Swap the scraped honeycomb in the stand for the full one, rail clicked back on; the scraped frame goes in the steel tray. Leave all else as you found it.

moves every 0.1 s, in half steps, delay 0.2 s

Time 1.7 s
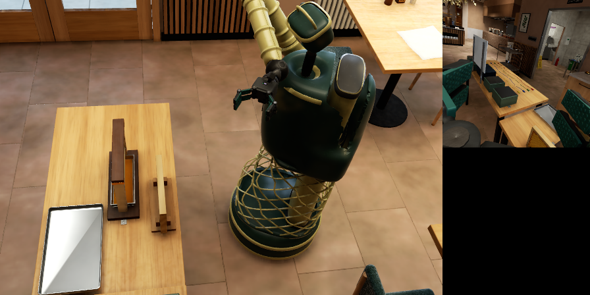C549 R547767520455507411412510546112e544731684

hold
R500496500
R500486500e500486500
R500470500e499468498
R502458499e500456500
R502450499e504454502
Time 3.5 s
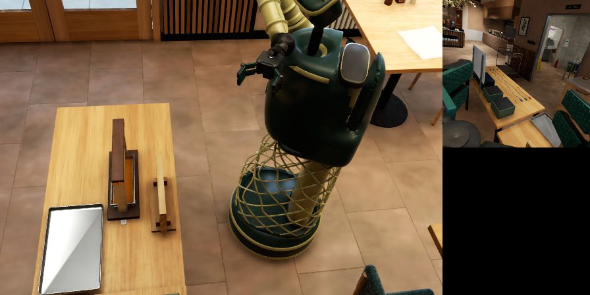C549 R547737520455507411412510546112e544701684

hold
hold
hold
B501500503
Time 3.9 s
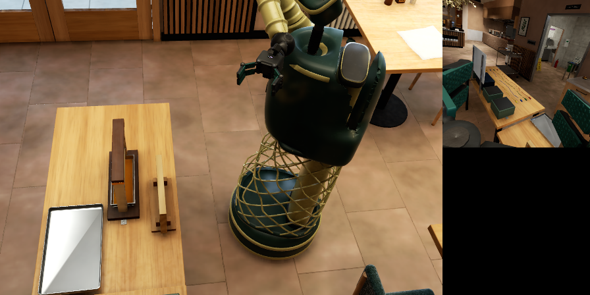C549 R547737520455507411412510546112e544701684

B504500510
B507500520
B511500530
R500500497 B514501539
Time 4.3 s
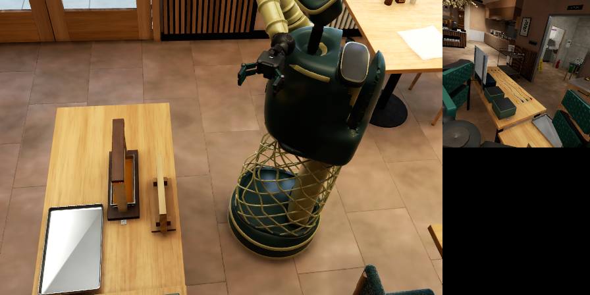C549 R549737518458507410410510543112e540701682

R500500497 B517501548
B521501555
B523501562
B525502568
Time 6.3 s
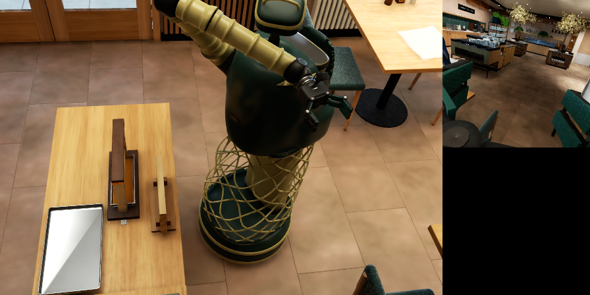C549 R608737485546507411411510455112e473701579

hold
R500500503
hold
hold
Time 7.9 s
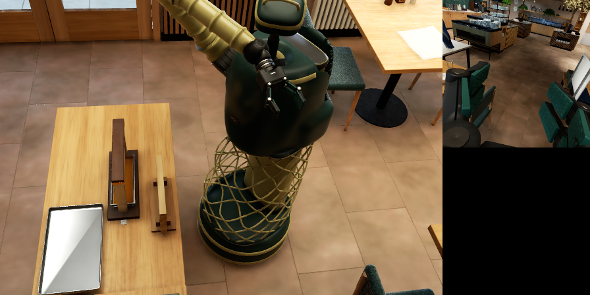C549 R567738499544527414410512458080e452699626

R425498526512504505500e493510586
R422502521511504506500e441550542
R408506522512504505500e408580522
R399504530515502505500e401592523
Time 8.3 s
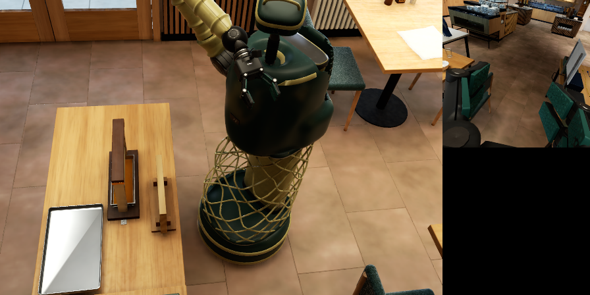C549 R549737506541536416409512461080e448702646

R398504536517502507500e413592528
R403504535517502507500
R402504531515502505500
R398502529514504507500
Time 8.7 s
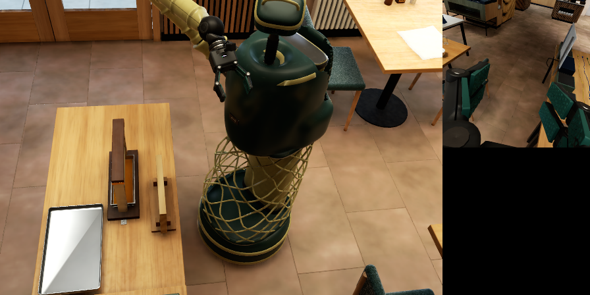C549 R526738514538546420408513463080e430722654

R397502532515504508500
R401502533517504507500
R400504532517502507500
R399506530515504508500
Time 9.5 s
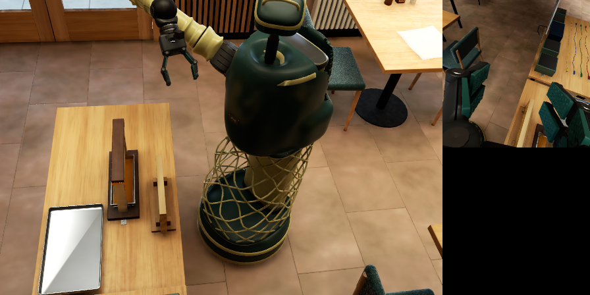C549 R482741528530565430405512470080e419745673

R409548527518504508500
R415558527516504510500
R419568526516506510500
R425576524516506510500
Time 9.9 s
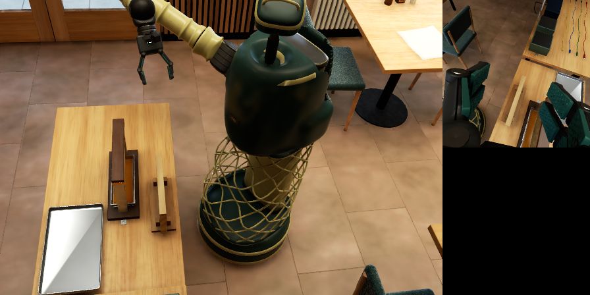C549 R462751535525573437404510473080e418753680

R432582520516506510500
R438588517516506510500e492534512
R445592516516506510500
R451594517515504508500
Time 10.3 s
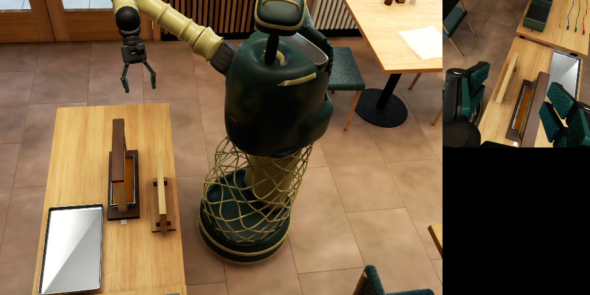C549 R447769540519581445403507478080e417761685

R454594517515504508500
R454592514514506507500
R454594514512506508500
R455592516512504508500
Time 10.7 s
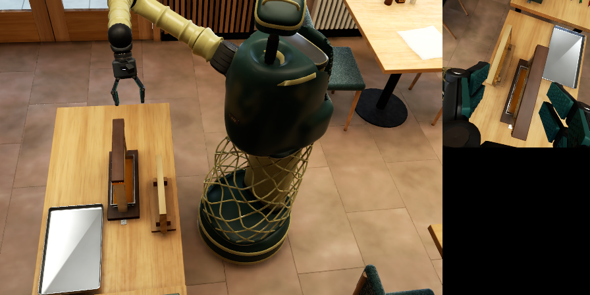C549 R434792544512588454402504482080e416767688

R458588516512504508500e494528502
R462576512511504506500e494524502
R473556508510502505500e496514498
R486530505505502503500e497510500
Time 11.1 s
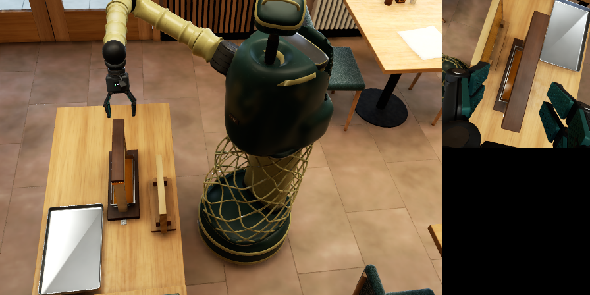C549 R426809547508592461401502485080e415773689

R496512501503502503500
R500502500
hold
hold
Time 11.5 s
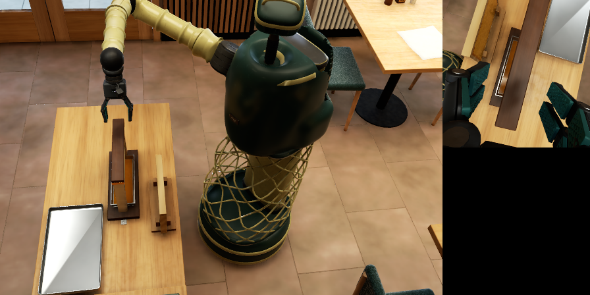C549 R424813548505593463401500485080e415774689

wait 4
R501514486500500500490
R500530473
R498548459500498500500
R497558454500498500490
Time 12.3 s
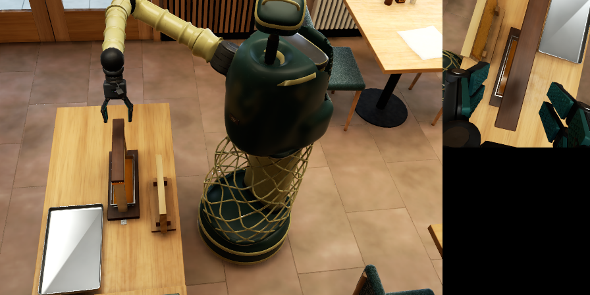C549 R424815546505593463401500485073e413774686

R500556460
R501546467
R503540473
R503540479
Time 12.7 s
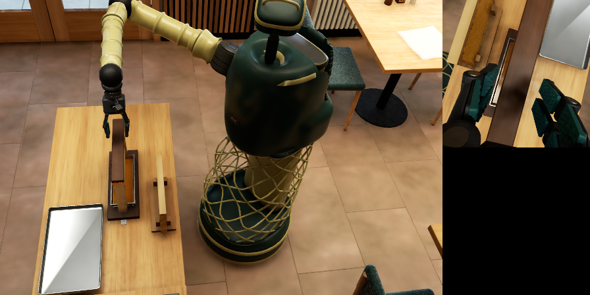C549 R423827537506593463401500485060e410775678

R502536485
R502530487
R502516493
hold
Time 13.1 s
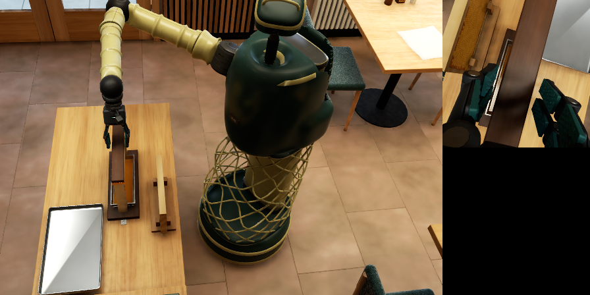C549 R424835533506593463401500484060e408777674

hold
R503500500500500500460
R502500499500500500460
R500500500500500500460
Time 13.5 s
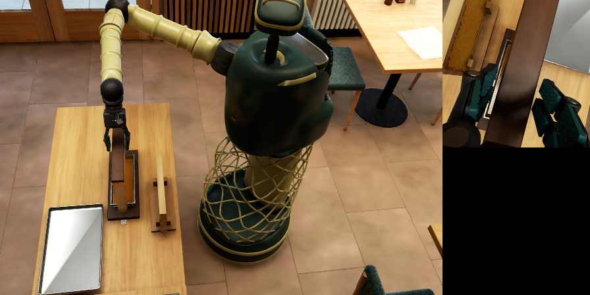C549 R424837533506593463401500485058e408777674

R503500500500498500460
R503500500500498500490
R502500499500500500490
R502500499500500500490
hold
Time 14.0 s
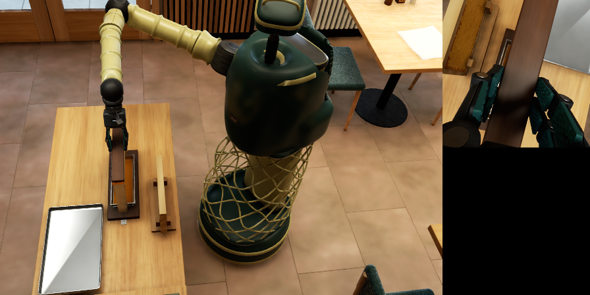C549 R424837532506593463401500485047e408777674

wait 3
R502488499
R502476499
R502470499
R498468501e501498504
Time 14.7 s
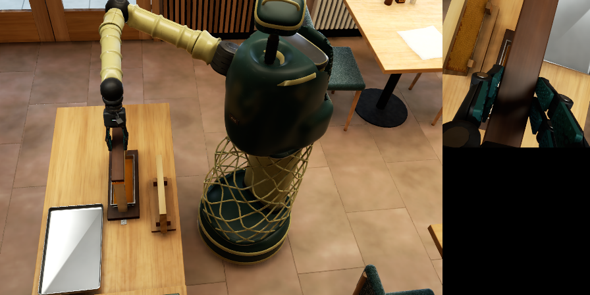C549 R424835532506593463401500484047e408776674

R484458509
R462454517
R436464530
R415484537
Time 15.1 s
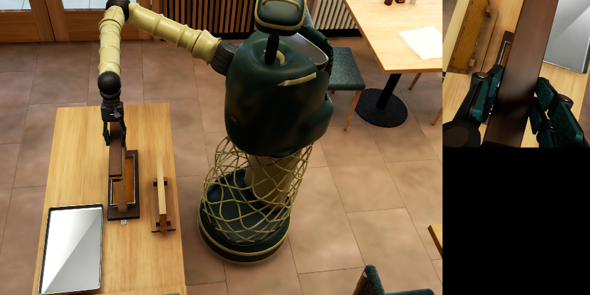C549 R420826534506593463401500484047e409775676

R410516540
R417546536
R436574530
R455590521e499542514
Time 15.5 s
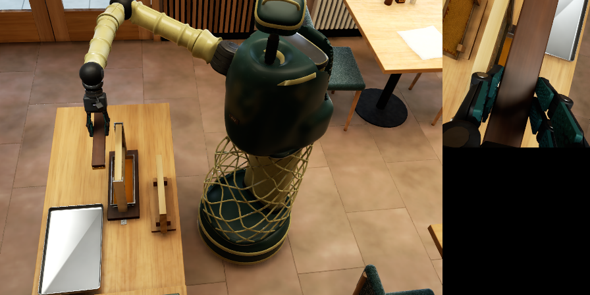C549 R401829543507593463401501484047e411779684

R465598515
R475604511
R481606509
R485606508
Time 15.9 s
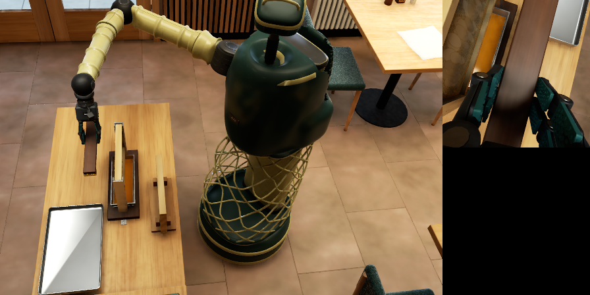C549 R392851547506593463401501484047e411787686

R490606506
R491606505
R493602504e492536485
R496594501e494536490
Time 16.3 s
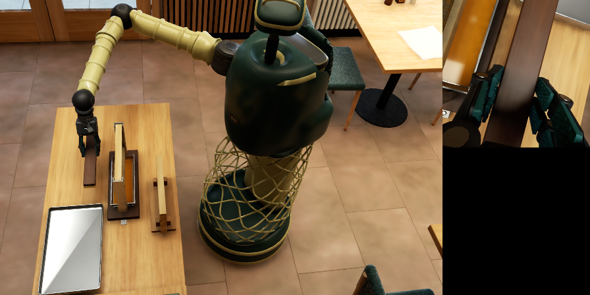C549 R389874548506593463401501484047e410794685

R500572500
R503548500
R504530499
R503518500
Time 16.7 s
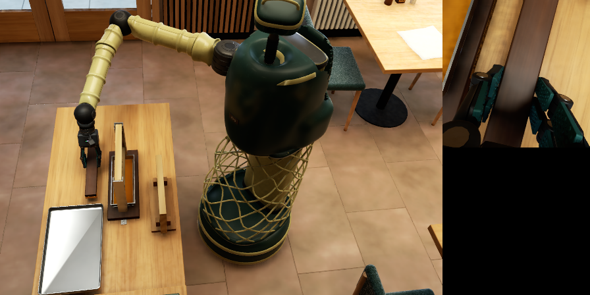C549 R387891549506593463401500484047e409800682

R502506499
hold
hold
R502500499500500500510
R503500497500500500511
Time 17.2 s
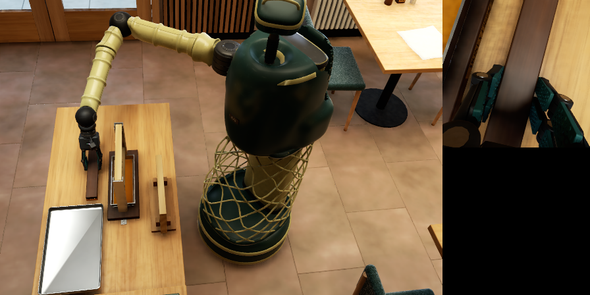C549 R388893549506593463401500484047e408801682

hold
R502496499
R501478502
R503454500
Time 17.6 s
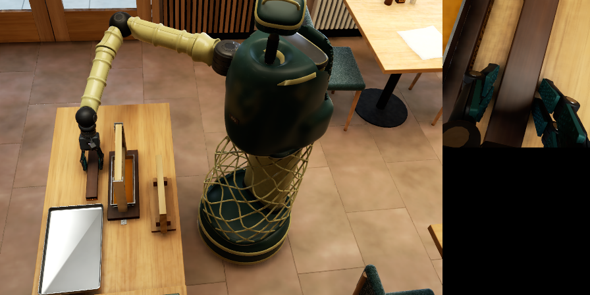C549 R388893549506593463401500484058e408801682

R505426496504500502500
R506406495510500502503
R512394492514500501500
R515390492517500501500e497456481
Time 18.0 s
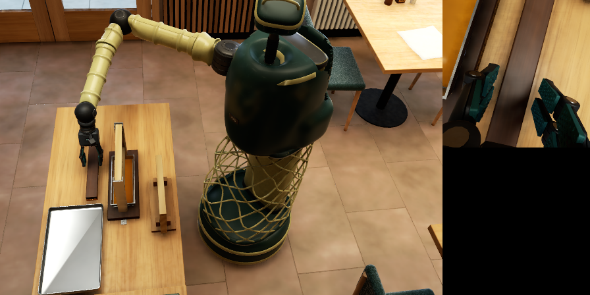C549 R388881548505593464401500485058e409795683

R516390491521500503500e495452470
R519390488521500503500e494448463
R521390484521500503500
R528392483521500503500
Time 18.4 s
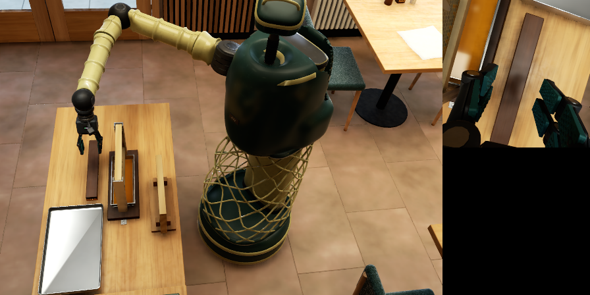C549 R391857547503597477401500485061e408784678

R537398478524500503500
R546404470524500503500
R562420459524498503500
R577440451524498503500e499444405
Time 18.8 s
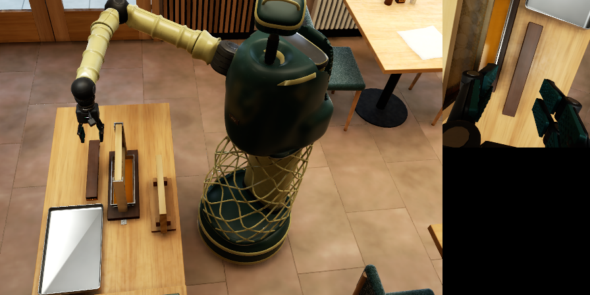C549 R399832542501600494401500485061e408770666

R587470445524500503500e498456395
R589500443524500503500
R577530451521500503500
R560548463518500503484
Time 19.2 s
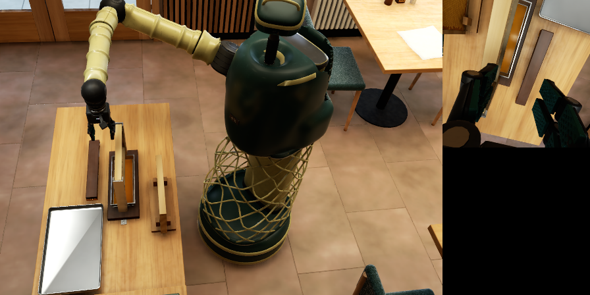C549 R415824533498600509401500484061e407760645

R533554479511500501500
R510554494
R501548502
R500538503
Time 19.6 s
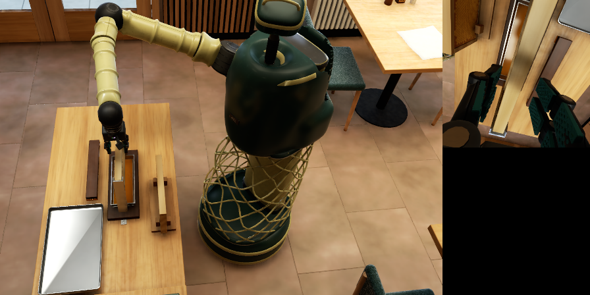C549 R425836526497598521401500484045e407760632

R500520500
hold
hold
R500498500500500500460
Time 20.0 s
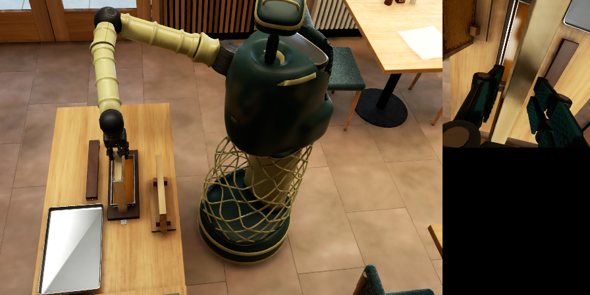C549 R425842526497598520401500484045e406762631

R500500500500500500460
R502500499500500500460
R502500499500500500474
hold
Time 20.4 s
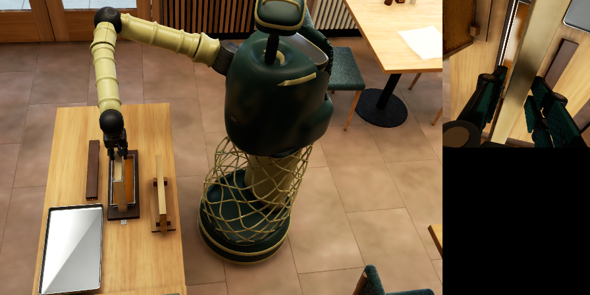C549 R425841526497598520401500484026e406762631

hold
R503478500e501498502
R503454500
R502426499
